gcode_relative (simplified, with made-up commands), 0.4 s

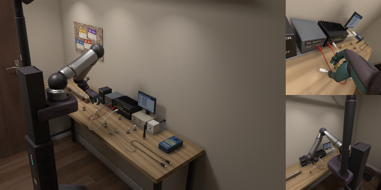R 439 197 87, 11 4 -99, 53 -85 2, 26, tips 15 26 124, 24 67 125, 6 68 126, -10 40 66, -21 39 59. Base. Camera -537 -1418 969, 62 67 -40, 74 -67 4

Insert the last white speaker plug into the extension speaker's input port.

G91 G1 X5.2 Y1.4 Z-38.3 A-0.2 B0.6 C1.1 S16.3
M100 (thumb) 0.4 9.0 -2.0
M100 (index) -0.6 -5.4 -1.0
M100 (middle) 0.0 -5.2 -1.7
M100 (ring) -0.4 0.1 -1.0
M100 (little) 0.3 0.5 -1.1
